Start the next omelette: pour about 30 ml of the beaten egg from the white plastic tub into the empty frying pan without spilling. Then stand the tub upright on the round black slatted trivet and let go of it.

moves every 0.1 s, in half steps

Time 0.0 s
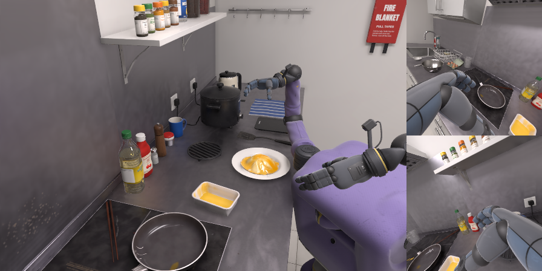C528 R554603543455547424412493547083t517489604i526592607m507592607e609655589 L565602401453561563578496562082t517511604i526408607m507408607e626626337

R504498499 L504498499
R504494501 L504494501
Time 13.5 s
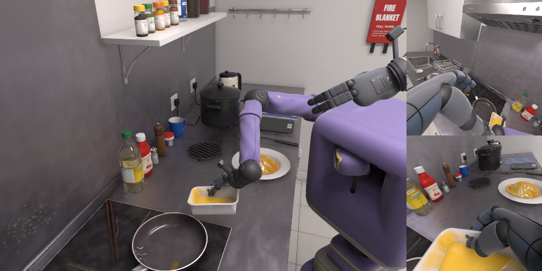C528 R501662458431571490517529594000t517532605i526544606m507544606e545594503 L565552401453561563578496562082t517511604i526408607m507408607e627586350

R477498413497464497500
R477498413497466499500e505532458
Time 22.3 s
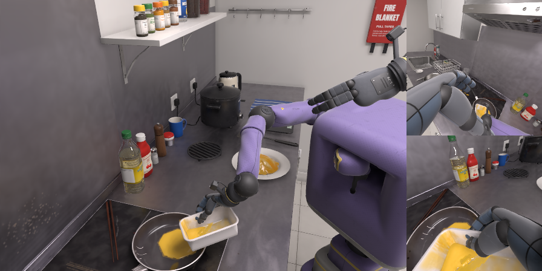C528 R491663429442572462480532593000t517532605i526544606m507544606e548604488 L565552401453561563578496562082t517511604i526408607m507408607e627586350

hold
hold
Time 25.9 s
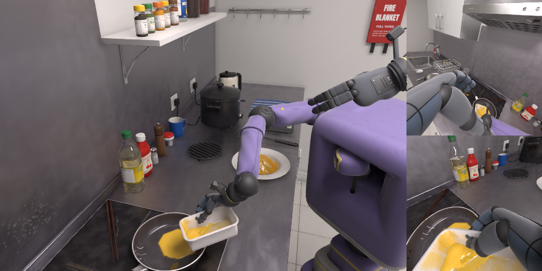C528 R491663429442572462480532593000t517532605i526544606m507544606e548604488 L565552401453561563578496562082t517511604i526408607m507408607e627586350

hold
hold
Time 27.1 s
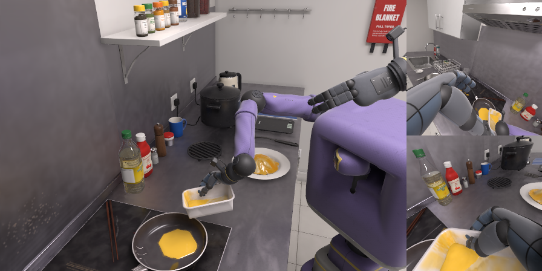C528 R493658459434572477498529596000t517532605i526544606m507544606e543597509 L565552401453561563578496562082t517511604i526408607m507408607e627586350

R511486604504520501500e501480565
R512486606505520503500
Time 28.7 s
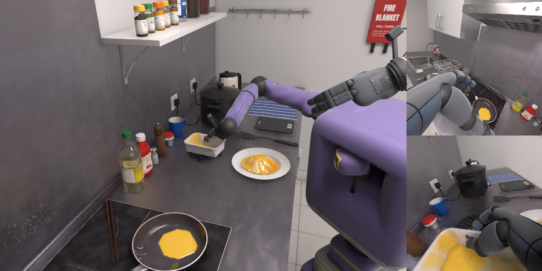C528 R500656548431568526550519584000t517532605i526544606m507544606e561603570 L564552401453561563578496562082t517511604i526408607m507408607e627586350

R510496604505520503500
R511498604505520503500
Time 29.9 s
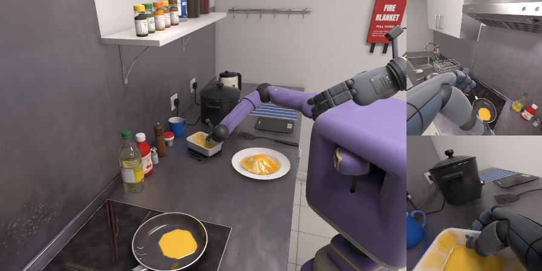C528 R502677587438563546569517570000t517532605i526544606m507544606e570615580 L564552401453561563578496562082t517511604i526408607m507408607e627586350

R504518499
hold
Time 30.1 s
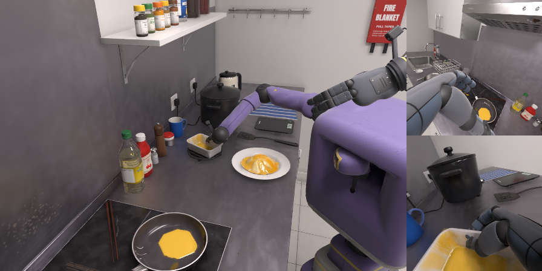C528 R502680587437563546569517571000t517532605i526544606m507544606e569615579 L564552401453561563578496562082t517511604i526408607m507408607e627586350

R504500499
hold
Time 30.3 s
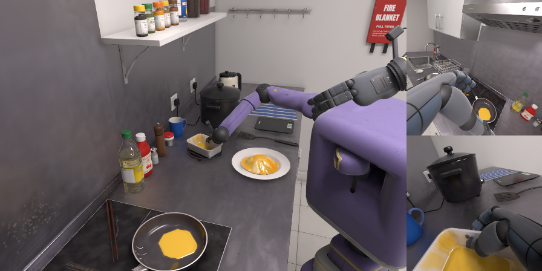C528 R502680586437563546569517571000t517532605i526544606m507544606e569615579 L565552401453561563578496562082t517511604i526408607m507408607e627586350

hold
hold
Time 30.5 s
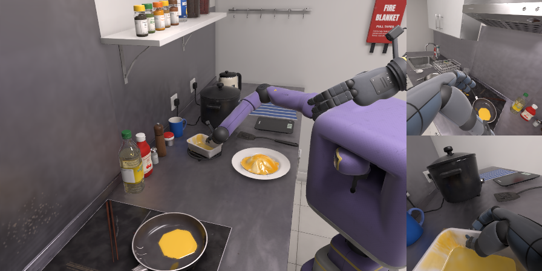C528 R502680586437563545569517571000t517532605i526544606m507544606e569615579 L565552401453561563578496562082t517511604i526408607m507408607e627586350

hold
hold
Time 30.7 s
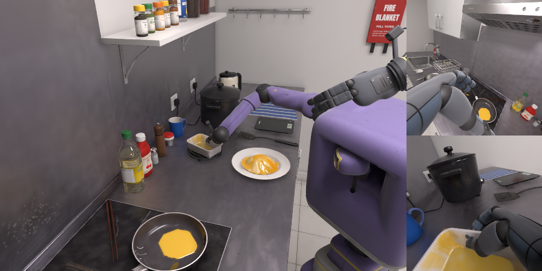C528 R502680586437563545569517571000t517532605i526544606m507544606e569615579 L564552401453561563578496562082t517511604i526408607m507408607e627586350

Rt503518493i500487492m500492496
Rt500499500i500499500m500499500
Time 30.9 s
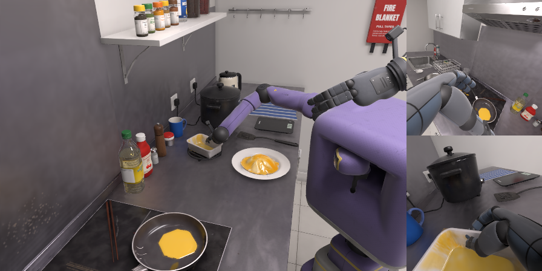C528 R502680586438563545569517570000t518532605i526544606m507544606e569615579 L564552401453561563578496562082t517511604i526408607m507408607e627586350

Rt500498500i500502500m500502500
R502498499t500497500i500504500m500505500
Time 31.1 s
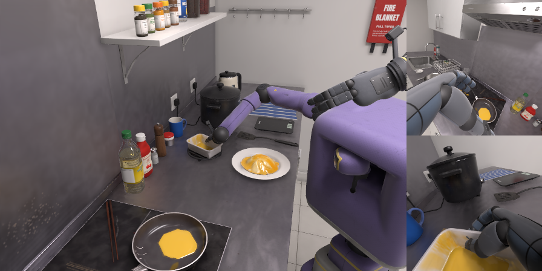C528 R502680586437563545569517571001t518529606i526546607m507546607e569615579 L564552401453561563578496562082t517511604i526408607m507408607e627586350

R502498499t500492500i500513500m500513500
Rt500477499i500525499m500524499
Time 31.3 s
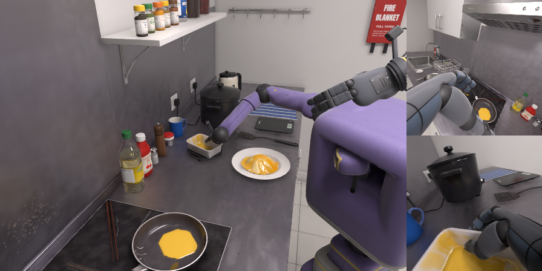C528 R502680586438564545569517571007t517527606i526550606m507550606e569615579 L564552401453561563578496562082t517511604i526408607m507408607e627586350

Rt499481500i500521500m500519500
Rt499488500m500513500
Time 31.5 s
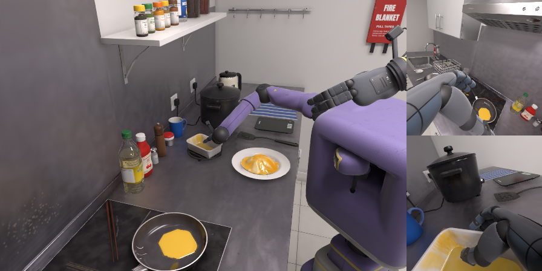C528 R502680586438564545569517571041t517511606i526568606m507568606e569615579 L564552401453561563578496562082t517511604i526408607m507408607e627586350

hold
hold
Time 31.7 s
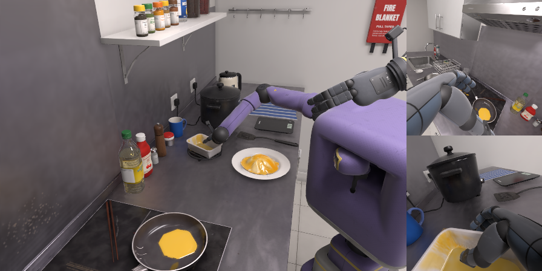C528 R502680586438564545569517571045t517510606i526570607m507570607e569615579 L564552401453561563578496562082t517511604i526408607m507408607e627586350

hold
hold
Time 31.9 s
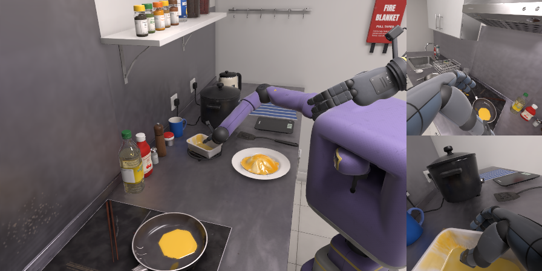C528 R502680586438564545569517570045t516510606i526570607m507570607e569615579 L564552401453561563578496562082t517511604i526408607m507408607e627586350

hold
hold
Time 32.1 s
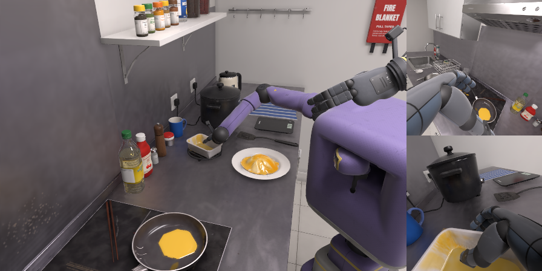C528 R502680586438564545569517570045t516510606i526570607m507570607e569615579 L564552401453561563578496562082t517511604i526408607m507408607e627586350

R502492499
R504482499
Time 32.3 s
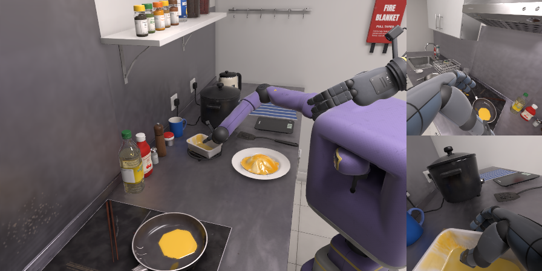C528 R502679586438564546569517570045t516510606i526570607m507570607e569615579 L564552401453561563578496562082t517511604i526408607m507408607e627586350

R504468501
R503450501
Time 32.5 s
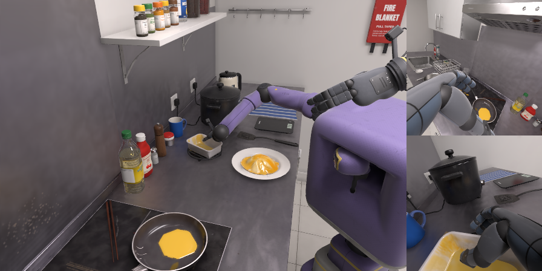C528 R502676587438563545569517571045t516510606i526570607m507570607e570615580 L564552401453561563578496562082t517511604i526408607m507408607e627586350

R502438506
R500430513
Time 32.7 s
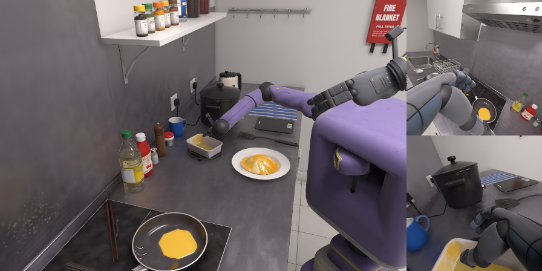C528 R502671587437564545569517571045t516510606i526570607m507570607e572614582 L564552401453561563578496562082t517511604i526408607m507408607e627586350

R493424523
R484422535
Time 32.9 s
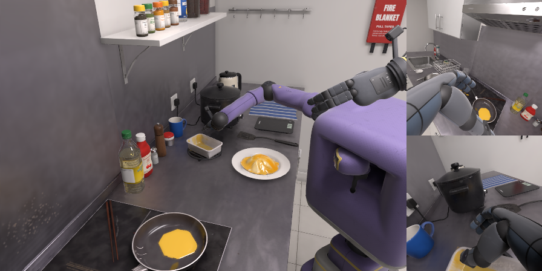C528 R501661590437564545569517571045t516510606i526570607m507570607e575614584 L564552401453561563578496562082t517511604i526408607m507408607e627586350

R482424540
R485432539
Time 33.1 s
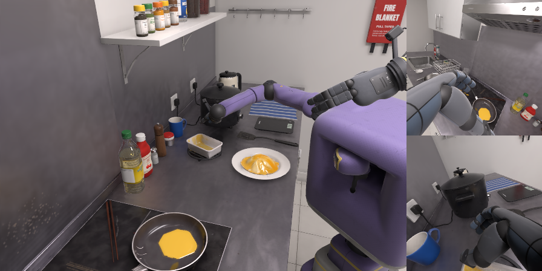C528 R499654595438564545569517571045t516510606i526570607m507570607e576613585 L564552401453561563578496562082t517511604i526408607m507408607e627586350

R489446529
R494464519
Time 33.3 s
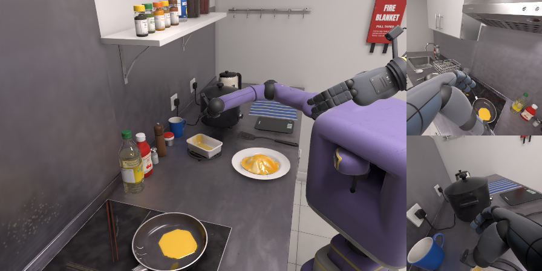C528 R498650597438564545569517571045t516510606i526570607m507570607e577613585 L564552401453561563578496562082t517511604i526408607m507408607e627586350

R497480509
R499490504
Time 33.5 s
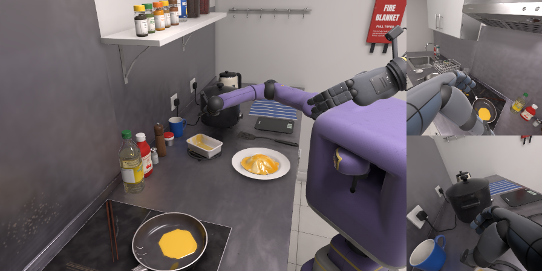C528 R497648599438564545569517571045t516510606i526570607m507570607e577613585 L564552401453561563578496562082t517511604i526408607m507408607e627586350

R502494499
hold
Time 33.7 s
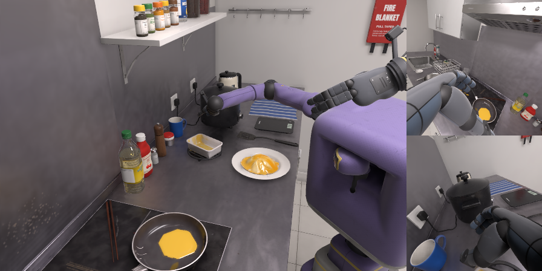C528 R497648599437564545569517571045t516510606i526570607m507570607e577613585 L564552401453561563578496562082t517511604i526408607m507408607e627586350

R504496499500502500500
hold
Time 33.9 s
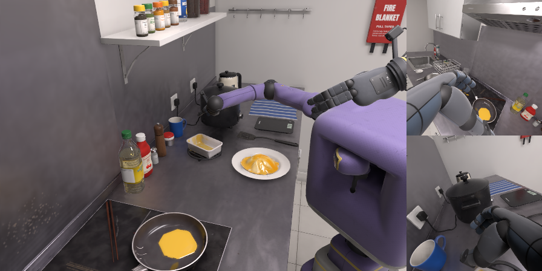C528 R497648599438564546569517570045t516510606i526570607m507570607e577613585 L564552401453561563578496562082t517511604i526408607m507408607e627586350

hold
hold
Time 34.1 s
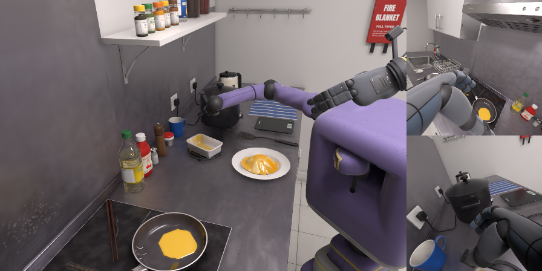C528 R497648599438564546569517570045t516510606i526570607m507570607e577613585 L564552401453561563578496562082t517511604i526408607m507408607e627586350

hold
hold
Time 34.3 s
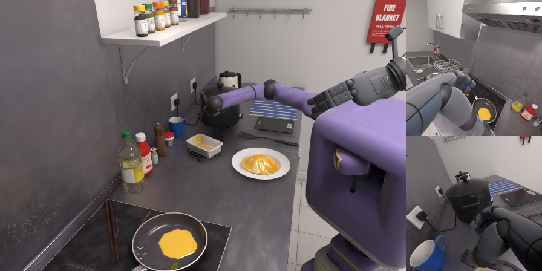C528 R497648599438564546569517570045t516510606i526570607m507570607e577613585 L564552401453561563578496562082t517511604i526408607m507408607e627586350

hold
hold
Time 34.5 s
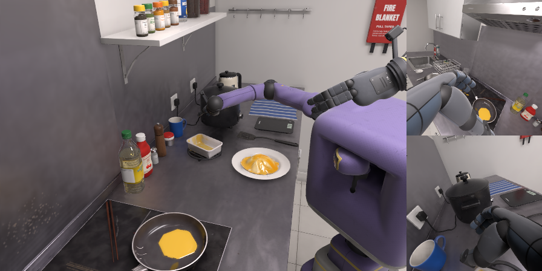C528 R497648599438564546569517570045t516510606i526570607m507570607e577613585 L564552401453561563578496562082t517511604i526408607m507408607e627586350

hold
hold
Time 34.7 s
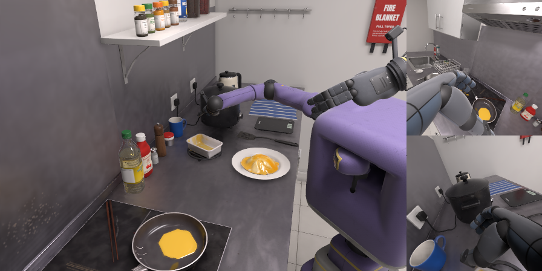C528 R497648599438564546569517570045t516510606i526570607m507570607e577613585 L564552401453561563578496562082t517511604i526408607m507408607e627586350

hold
hold
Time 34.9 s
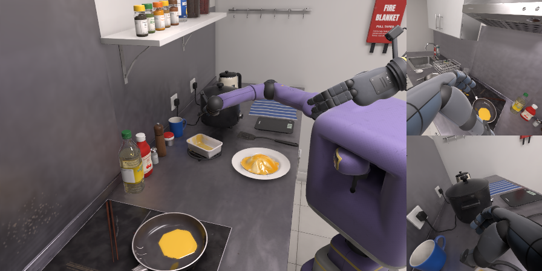C528 R497648599438564546569517570045t516510606i526570607m507570607e577613585 L564552401453561563578496562082t517511604i526408607m507408607e627586350

hold
hold
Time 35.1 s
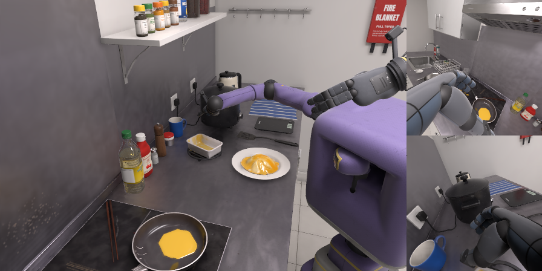C528 R497648599438564546569517570045t516510606i526570607m507570607e577613585 L564552401453561563578496562082t517511604i526408607m507408607e627586350

done
